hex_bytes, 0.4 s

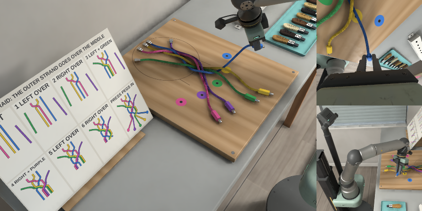R 313 656 847, 37 90 23, -13 -20 97, 17. Camera 751, 0 75 66, 100 0 0

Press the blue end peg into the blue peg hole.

897A136A07E4B85BFDFFF
